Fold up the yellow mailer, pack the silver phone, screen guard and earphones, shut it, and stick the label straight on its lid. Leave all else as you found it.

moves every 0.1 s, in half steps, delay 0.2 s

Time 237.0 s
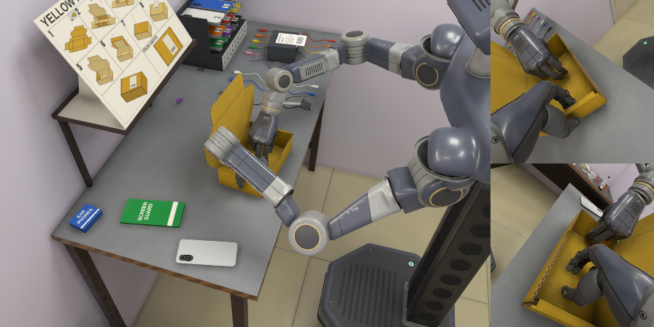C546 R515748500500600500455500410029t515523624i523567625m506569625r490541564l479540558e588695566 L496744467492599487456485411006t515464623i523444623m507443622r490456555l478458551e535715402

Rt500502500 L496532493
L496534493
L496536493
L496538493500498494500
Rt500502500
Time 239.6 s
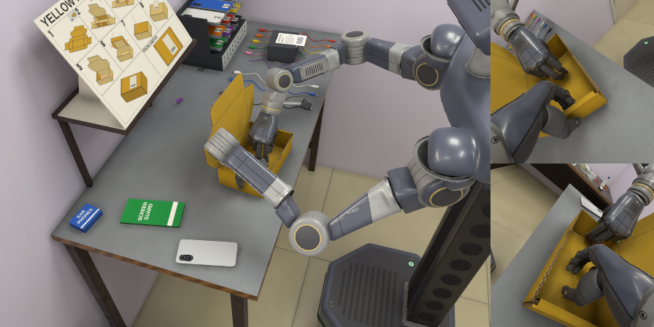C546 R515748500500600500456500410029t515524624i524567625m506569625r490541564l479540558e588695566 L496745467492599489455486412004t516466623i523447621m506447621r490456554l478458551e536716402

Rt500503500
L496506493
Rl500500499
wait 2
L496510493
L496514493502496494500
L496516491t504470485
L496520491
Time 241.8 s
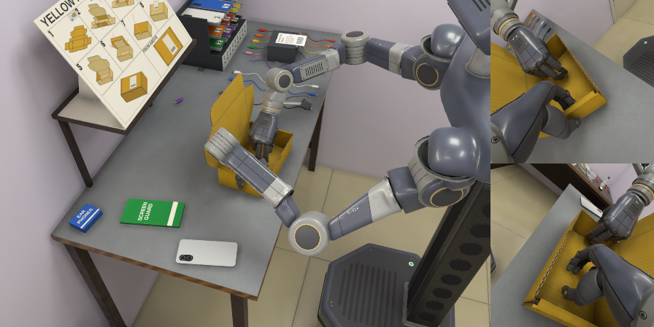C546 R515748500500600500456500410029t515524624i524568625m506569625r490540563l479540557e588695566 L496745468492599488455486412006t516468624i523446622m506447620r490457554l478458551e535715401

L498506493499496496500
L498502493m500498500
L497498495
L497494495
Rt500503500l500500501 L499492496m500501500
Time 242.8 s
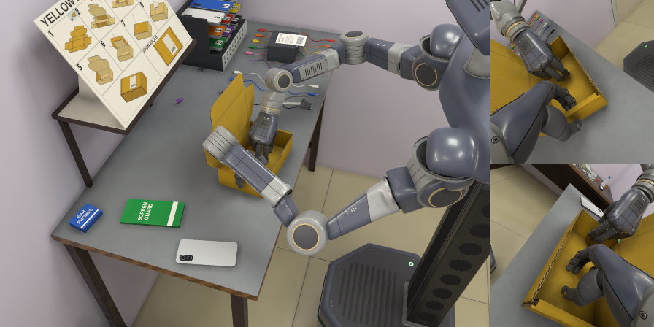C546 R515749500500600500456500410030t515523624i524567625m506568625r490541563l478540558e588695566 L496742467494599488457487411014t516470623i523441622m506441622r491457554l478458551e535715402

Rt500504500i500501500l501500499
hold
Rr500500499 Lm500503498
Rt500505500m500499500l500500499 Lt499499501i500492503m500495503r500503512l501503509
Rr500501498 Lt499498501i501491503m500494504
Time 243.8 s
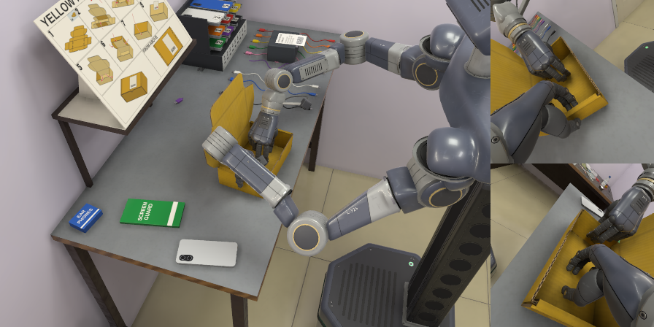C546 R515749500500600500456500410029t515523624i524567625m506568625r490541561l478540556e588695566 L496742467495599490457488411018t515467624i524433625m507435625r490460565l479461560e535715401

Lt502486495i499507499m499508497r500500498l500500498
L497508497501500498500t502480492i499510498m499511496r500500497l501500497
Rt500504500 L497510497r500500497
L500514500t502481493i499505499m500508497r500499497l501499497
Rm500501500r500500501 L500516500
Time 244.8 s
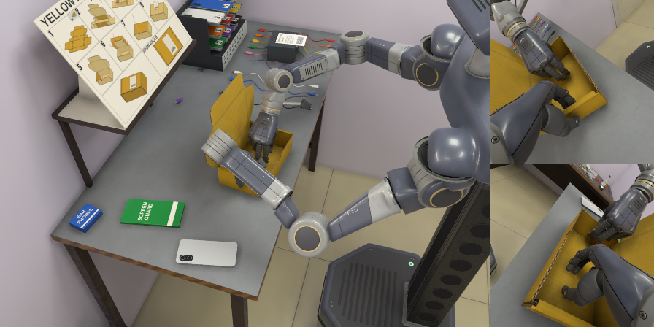C546 R515749500500600501456501410030t515523624i524567625m506568625r490541562l479540556e588695566 L496743467494599490456489411006t515463623i522442623m506442623r490456558l479460554e535715401

L500530500
Rl500500499 L500532500497498497500r500501499l500499499
L501532498497498497500i500501500
L501534498497498497500l500499500
L501536498497498495500
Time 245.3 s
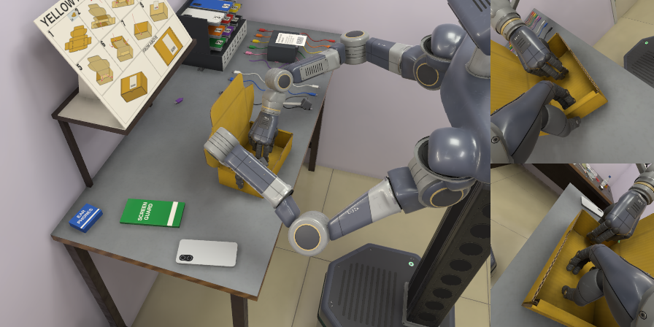C546 R515749500500600501456501410029t515524624i524568625m506569625r490541562l479540556e588695566 L496744467491599488456485411006t516464624i523443622m506444622r490456555l478459551e535715402

L501538496497498495500
L501540496497498495500
L501542496495498494500
Rl500500501 L501544496
L501544496498496493500m500501500
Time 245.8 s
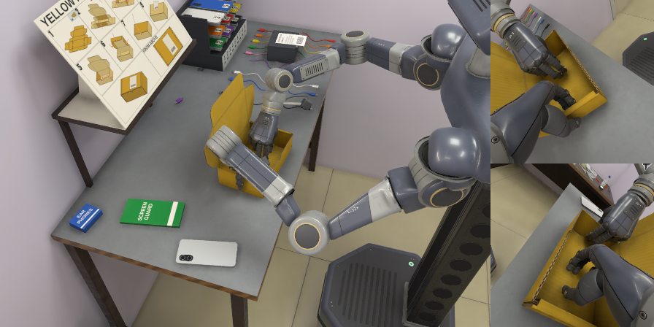C546 R515749500500600501456501410029t515524624i524568625m506569625r490541562l479540556e588695566 L496745468489598485456482412006t516466624i523443623m506445621r490457552l478458551e535715402

hold
hold
hold
L502530494t501489497r500500501
L502522494501498490500t500499500
L502514494503498490500t500502500i500498500m500498500
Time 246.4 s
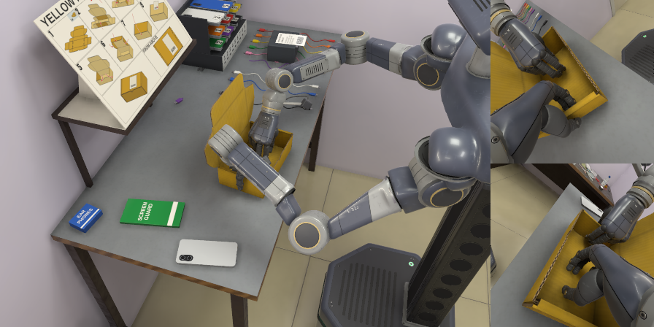C546 R515749500500600501456500410029t514524624i524568625m506569625r490541562l478540557e588695566 L496746468488598483457479412007t516466624i523443623m506446621r490457551l478458551e535715403

L502504494t500502499i500497500m500496500r500500501
Rt500503500 L500496494504498495500t500503499i500495500m500495500
L500488494504498495500t500507500i500492502m500491502r500501504l500500501
L501484496t500507500i501492502m500491503r500502508l501502505
R502518499 L501480498505500497500i501494502m500492503r500502511l501501503
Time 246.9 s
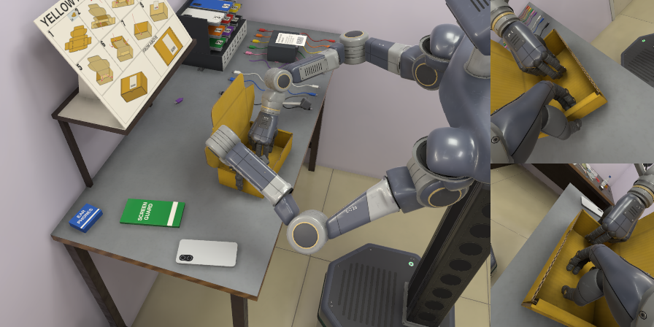C546 R515749500501600500456501410029t515524624i524568625m506569625r490541562l478540557e588695566 L496745467491598484457482412015t516470624i523439623m506442621r490457552l478458551e535715403

R502498499e505498504 L498466499512500495500t500502500i501496501m500495502r500501506l501502505
R502474499e499484504 L499452498517500492500m500497501r500500506l501501504
R503444497i500501500e498474506 L502442492517498492500m500498501
R507426496t500498500i500502500m500501500r500499503l501499503e500466508 L503438488514494494500r500499503
R512422495e496466505 L506446481509486496500m500499500r500500502l500500501
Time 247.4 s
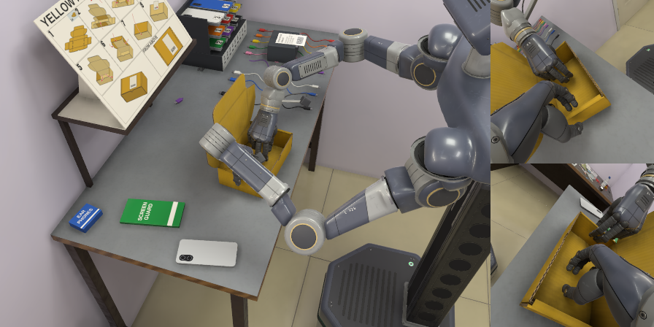C546 R515745500501600500456501410027t515526624i524568625m506569625r490541562l478540557e588693567 L495736467497600493457492410030t515477624i524431625m506432625r490460563l479461558e534714402

R507452498r500499503l500500502e499478504 L504472485503486497500l500500501
R502486499l500500501 L502494494501494498500i500499500
hold
L502502501
hold
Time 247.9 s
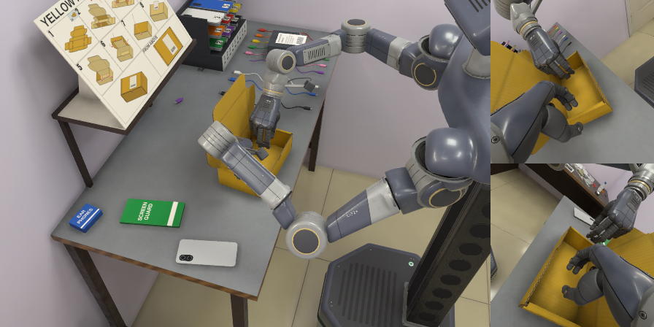C546 R516732499500600500456500410030t515524624i524570625m506569625r490540566l478539560e588686568 L496727464500600499464499407031t515477624i524431625m506430625r490460566l478461559e534712399

R502498499 L502498499
R502486499 L504492495502496501500
R503472497 L506484487502490501500
R512462503500506500500 L507478475502480501500
R523456515500514500500 L508474467500470500500
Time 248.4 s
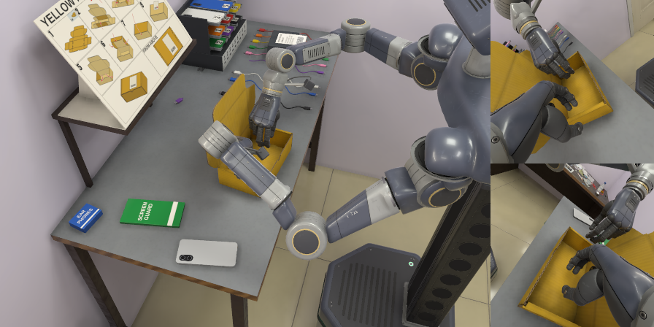C546 R516730499500600500456500410030t515524624i524570625m506569625r490540566l479539560e587685568 L496726464500600500466500406031t515477624i524430625m506430625r490460566l478461559e534713399

R533462530501524502500e542472529 L509474463500464500500
R540472541499530502500e555472533 L509474463501464498500
R543480546500534500500 L505480474500474500500
R543484546500534500500 L503492490500490500500
R530490532500524500500
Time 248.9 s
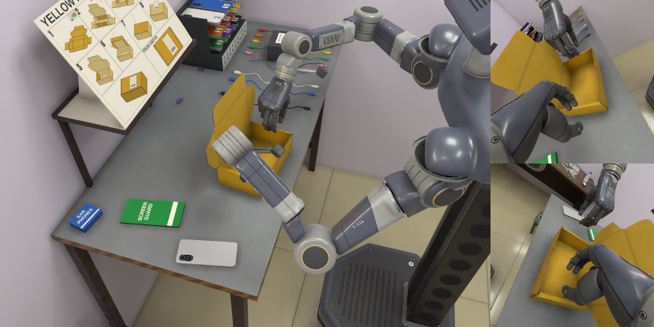C546 R523720506499600500439499421030t515524624i524570625m506569625r490540566l479539560e597679574 L498719455500600500495500400031t515477624i524430625m506430625r490460566l478461559e538716392

R513496512501510498500
R502500501501502498500
hold
hold
hold
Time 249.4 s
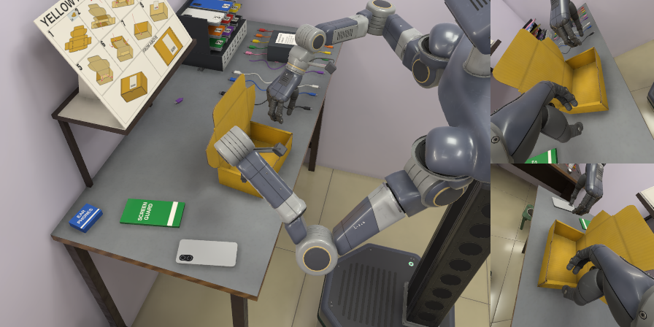C546 R528719512500600500428500431030t515524624i524570625m506569625r490540566l479539560e606676579 L497719454500600500497500400031t515477624i524430625m506430625r490460566l478461559e538716391

R504498499 L504498499
L506498500
hold
hold
R508498502500504500500 L498500493t500501500i500498500m500498500
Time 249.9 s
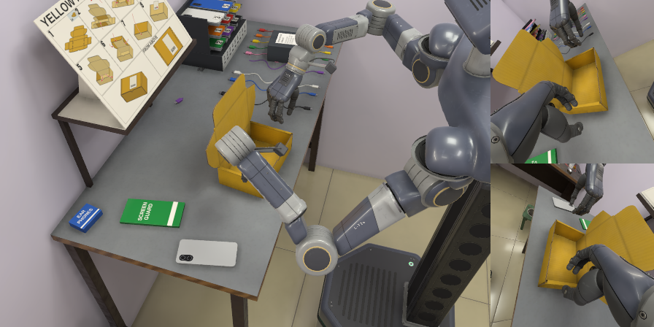C546 R528719512500600500428500431030t515524624i524570625m506569625r490540566l479539560e606676579 L498719455500600500497500400031t515477624i524430625m506430625r490460566l478461559e538716391

R535498523501524498500 L481502465500502500500t500510500i500490500m500490500
R567496542502544494500e580466519 L463506435500504500500t500518500i500482500m500482500e496478457
R583496551502554492500e597458516 L454506420500506500500t500525500i500477500m500476500e496470449
R583496551502556492500e599462510 L452506415499506502500t500520500m500480500
R581496553500556492500e598468501 L453510420500506500500i500489500
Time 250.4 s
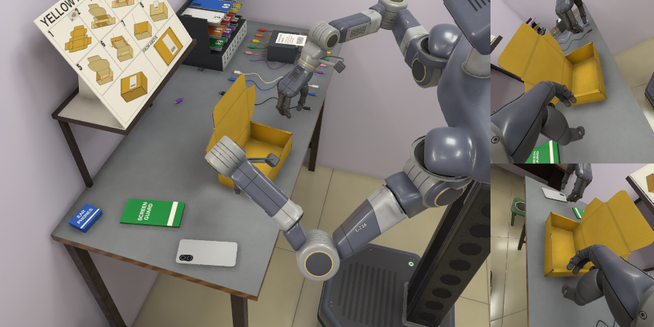C546 R538718518503600501414503449030t515524624i524570625m506570625r490540566l479539560e616672581 L492720445500600500495500400057t515489624i524417625m506417625r490460566l478461559e538714386

R580498554500556492500e596468492 L452514421500504500500i500495500
R580498554502556492500e592466483 L455522425
R581496553503556490500 L457532427499502502500
R581496553502556492500 L460542430
R575498549500552492500 L462544437
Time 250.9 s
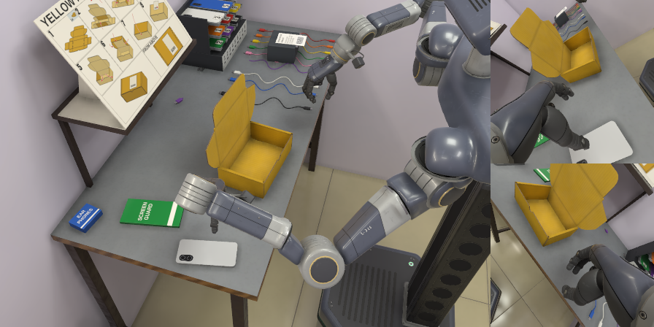C546 R561718533509600498400509500030t515524624i524570625m506570625r490540566l479539560e644663580 L479724423500600500490500400089t515505624i524401625m506401625r490460566l478461559e537708379

R548498529500532494500 L478530462
R516498509
L500500500
L502498501
hold
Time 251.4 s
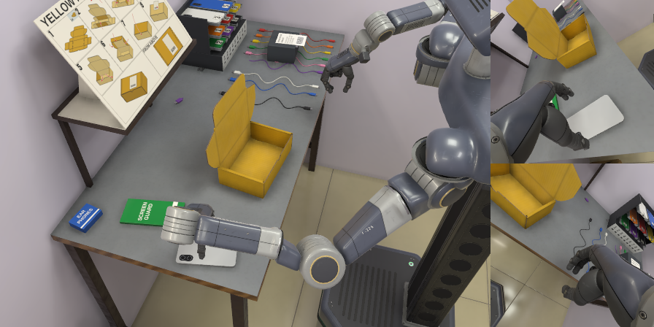C546 R573717541513599495406514531030t515524624i524570625m506570625r490540566l479539560e662660574 L472732412500600500490500401089t515505624i524401625m506401625r490460566l478461559e536705377

hold
L502532501
L501564504
L501568504
L501554502
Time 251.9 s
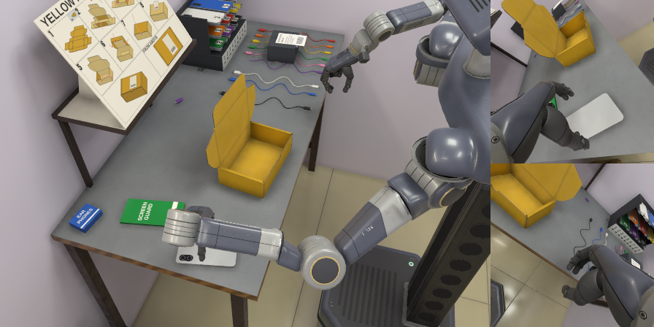C546 R573717541513599496406514530030t515524624i524570625m506570625r490540566l479539560e661660574 L472737413500600500490500401089t515505624i524401625m506401625r490460566l478461559e537706377

L502542501
L502530501
L502516501
hold
hold
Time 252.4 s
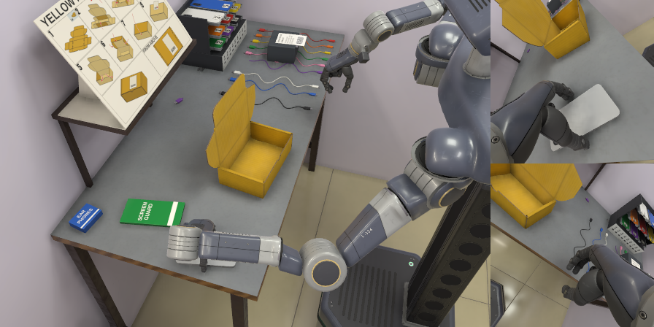C546 R573717541513599496406514530030t515524624i524570625m506570625r490540566l479539560e661660574 L472749413500600500490500401088t515505624i524401625m506401625r490460566l478461559e539712379

hold
Lt500494500i500505500m500505500
hold
Li500505500m500506500
Lt500494500i500505500m500506501
Lt500499500i500505500m500506501
Li500505500
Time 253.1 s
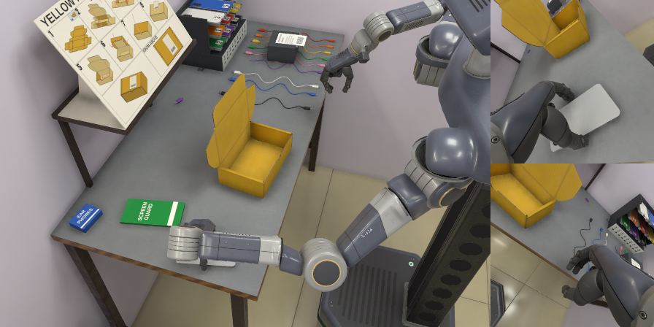C546 R573717541513599495406514530030t515524624i524570625m506570625r490540566l479539560e661660574 L472749414499600501490501401081t515501624i524407625m506403625r490460566l478461559e539712379

Li500505500
Li500505500m500505500
Li500501500
Lm500505500
Li500499500m500505500
Lm500505500
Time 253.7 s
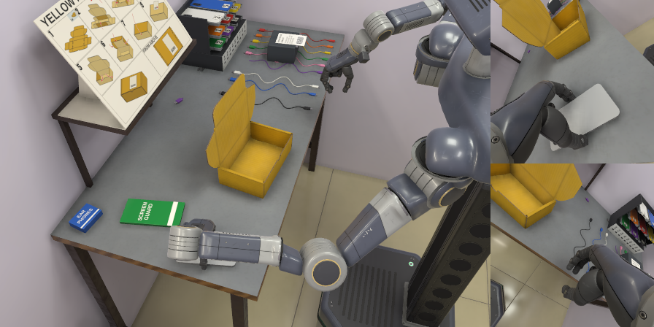C546 R573717542513599495406514530030t515524624i524570625m506570625r490540566l479539560e661660574 L472749414499600501490501401075t515500624i524413625m506407625r490460566l478461559e539712379

Lm500505500
Lm500505500
Lm500505500
Lm500505500
Lm500505500
Lm500505500
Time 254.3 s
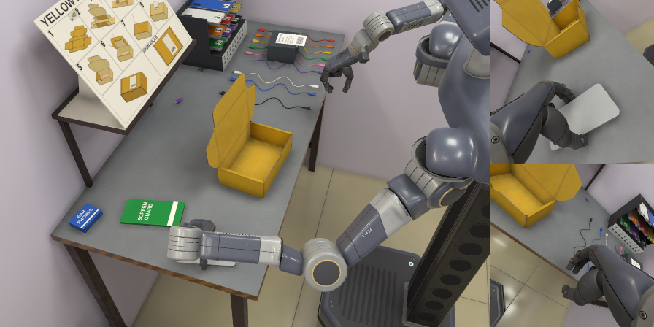C546 R573717541513599496406514530030t515524624i524570625m506570625r490540566l479539560e661660574 L472749414499600501490501401073t515500624i524413625m506411625r490460566l478461559e539712379

hold
Lt500494500i500502500m500502500
Lt500487501i500506500m500504500r500500498l500500498
Lt500481500i499509500m500508499r500500497l501500497
L502498499t500481500i499510500m500509499
L502490499t500481500i499510500m500511499r500500497l501499497
L502476499i499511500r500500497
L502460499t501481500l500500498e494482492
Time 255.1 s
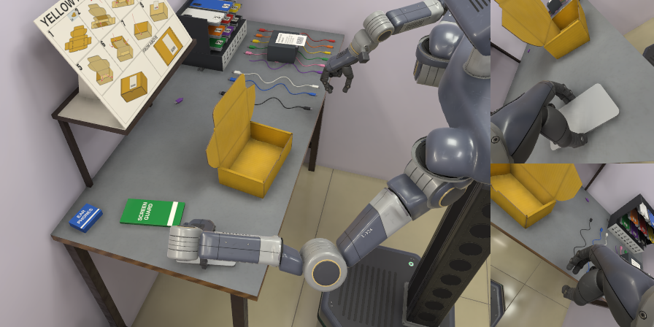C546 R573717541513599496406514530030t515524624i524570625m506570625r490540566l479539560e661660574 L472749413500600500490500401068t515497624i524414625m507414625r490460563l479461557e539712379

L502444499i500509500r500500497l500500498e490474491
L502428499e487470494
L505424506500496500500m499509499r500499497l500499498e488474497
L510428515500490500500e493482496
L518440532500478500500
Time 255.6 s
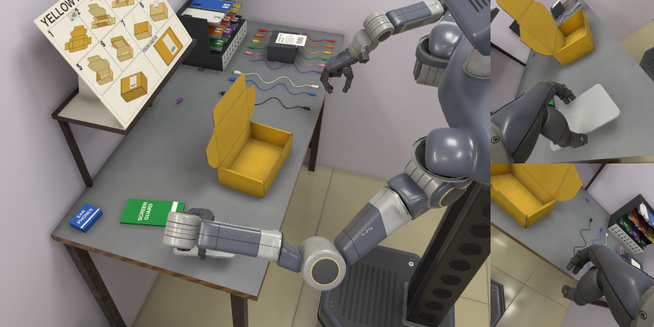C546 R573717541513599496406514530030t515524624i524570625m506570625r490540566l479539560e661659574 L472735413499600500490500400068t515498624i524415626m507415625r491460559l479460553e538707377

L529460552500462500500r499499499l500499499
L538476571501450498500
L543484581501442498500
L544486586500440500500i499509499r500499499l500499499
L544488586502440501500
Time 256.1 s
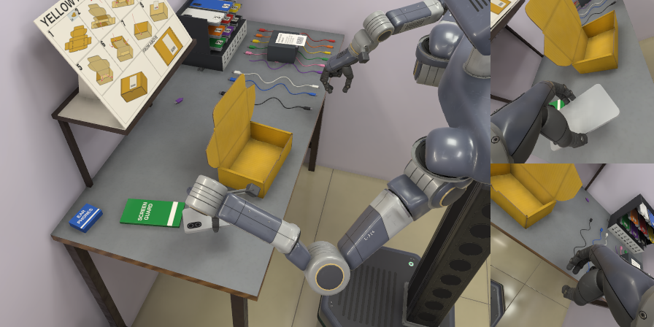C546 R573717541513599496406514530030t515524624i524570625m506570625r490540566l479539560e661659574 L478724427500600500523500403068t515497624i524415626m506414625r490458557l478459552e540712377

L546488586502440501500
L546486586502440499500e494512534
L544486586502442499500
L542488585500444500500
L542494585500454500500
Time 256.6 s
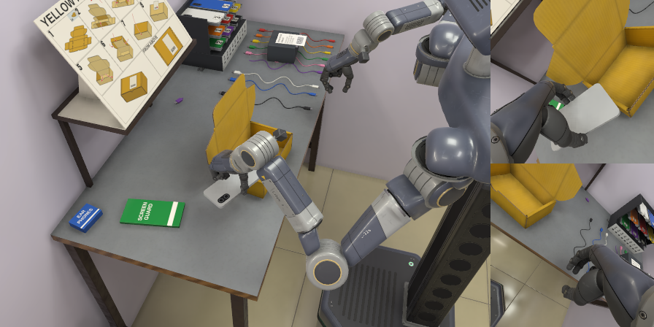C546 R573717541513599496406514530030t515524624i524570625m506570625r490540566l479539560e661659574 L490721451500600500572500431068t515497624i524415625m506415625r490458556l478458551e544721385

L541500587500468500500
L539504586501482498500
L538506586e485486560
L538510584e490486557
L538510584e493488560
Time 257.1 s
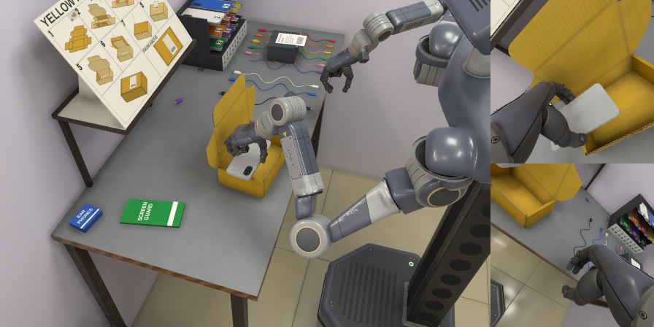C546 R573717542513599496406514530030t515524624i524570625m506570625r490540566l479539560e661659574 L501721475500600500590500457068t515497624i524415625m506415625r490458556l478458551e538719402

L531506565e496490549
L514502529
L503500503
hold
hold
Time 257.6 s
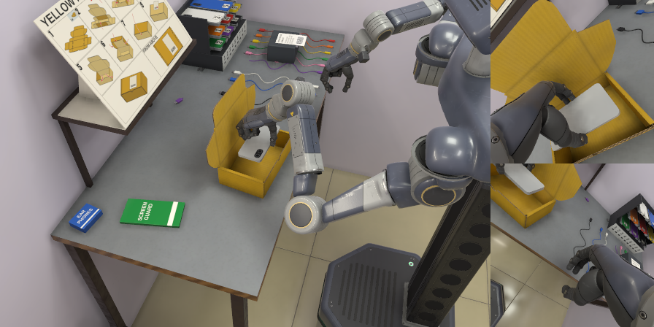C546 R573717542513599495406514530030t515524624i524570625m506570625r490540566l479539560e661659574 L508723492500600500590500457068t515497624i524415625m506415625r490458556l478458551e536716415

hold
hold
L501496498
L499496496
hold
hold
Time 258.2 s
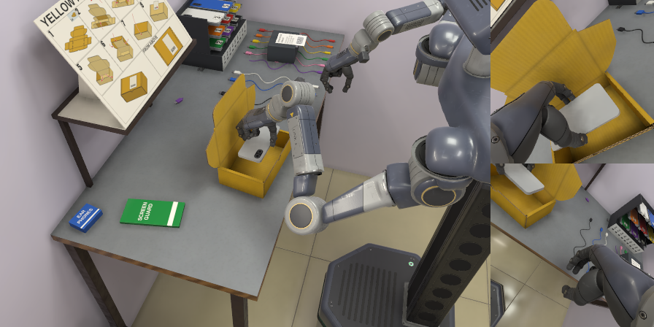C546 R573717542513599495406514530030t515524624i524570625m506570625r490540566l479539560e661659574 L508723491500600500590500456068t515497624i524415625m506415625r490458556l478458551e536716415

hold
L502534499
L501568498
L501576496
L501568496
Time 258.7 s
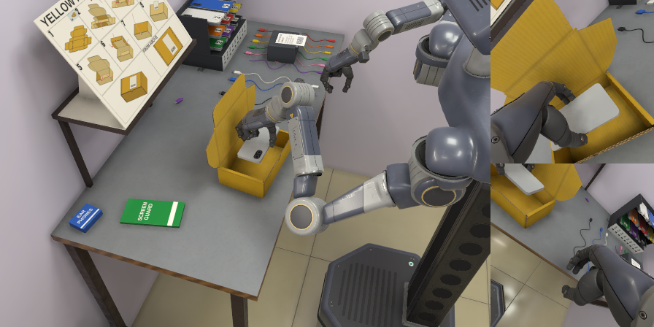C546 R573717542513599495406514530030t515524624i524570625m506570625r490540566l479539560e661659574 L508726491500600500590500457068t515497624i524415625m506415625r490458556l478458551e537718414

L501558496e520526481
L501546496
L501534498
L501526498
L501512498
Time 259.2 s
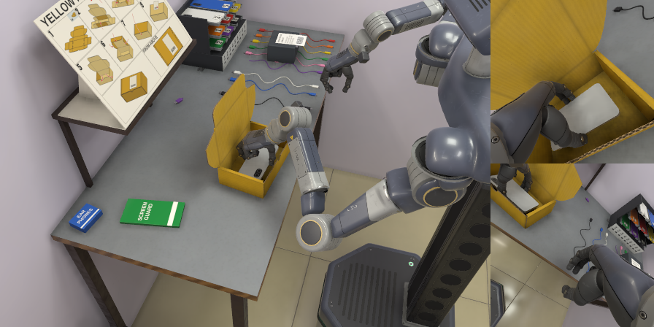C546 R573717542513599495406514530030t515524624i524570625m506570625r490540566l479539560e661660574 L508744491500600500590500456068t515497624i524415625m506415625r490458556l478458551e544727409

hold
hold
L503498497t501485500i499507500m500507499r500499500
Lt500495500i500502500m500503500r500499500
Lt500501500i500499500m500499500r500501500
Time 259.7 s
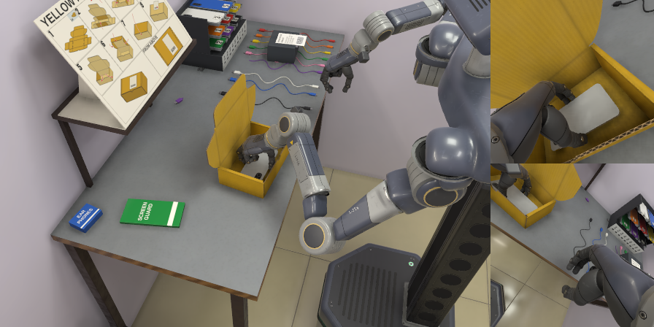C546 R573717542513599495406514530030t515524624i524570625m506570625r490540566l479539560e661660574 L508748491500600500590500456068t515497624i524415625m506415625r490458556l478458551e546729408

L501498498t500502500i500498500m500498500r500501500
Lt500503500i500497500m500496500
Lt500504500i500496500m500496500
Lt500505500i500491500m500491500r500500503l500502503
Lt500502500m500493500r500501503l501503505
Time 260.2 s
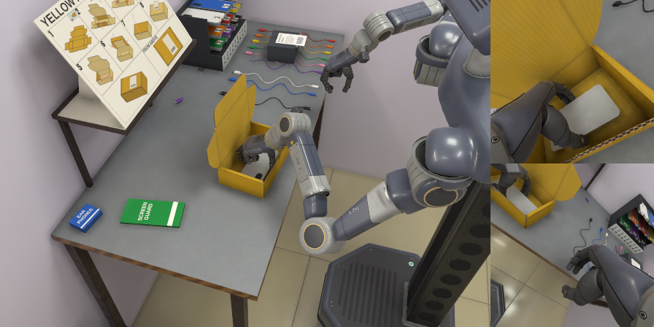C546 R573717542513599495406514530030t515524624i524570625m506570625r490540566l479539560e661659574 L508748491500600500590500456073t515501624i523412625m506412625r490458556l478458551e546729408

Lt500499500r500501507l500501503
Li500499500l501501505
L501496498
L501484498r500501503l501501504
L502468499r500500502l500500502
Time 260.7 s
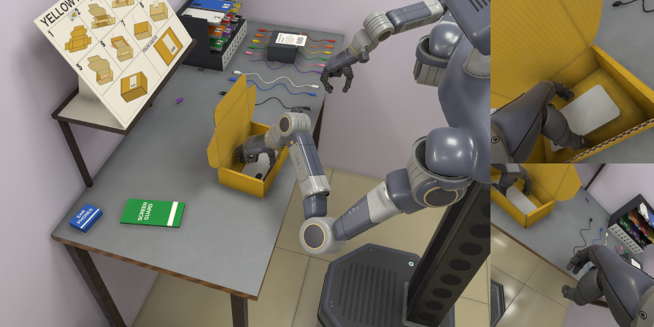C546 R573717542513599495406514530030t515524624i524570625m506570625r490540566l479539560e661660574 L508748491500600500590500456084t515503624i524404625m506404625r490459562l478460555e546729408

L502448499r500500502
L501434498
L501424496e468460516
L500422492500502500500e468458511
L488450461500508500500
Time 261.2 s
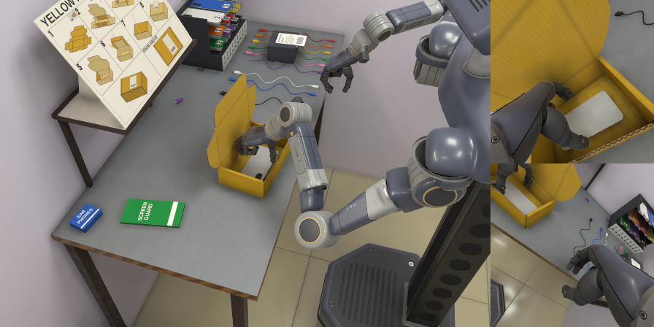C546 R573717542513599495406514530030t515524624i524570625m506570625r490540566l479539560e661660574 L508738491500600500590500457084t515503624i524404625m506404625r490460566l479461559e542724411

L473486428500516500500
L466500411500520500500
L466502411500520500500
L467502413500520500500e521512433
L467502413500520500500e523508436
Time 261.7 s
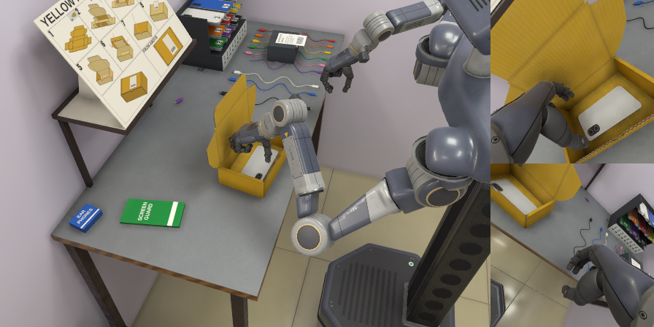C546 R573717542513599495406514530030t515524624i524570625m506570625r490540566l479539560e661660574 L503727478500600500585500447084t515503624i524404625m506404625r490460566l479461559e540722402

L467502413500518500500e523506444
L467502413500518500500e521506450
L467502413500520500500e519502456
L467502413500520500500e516496459
L466500415499520502500
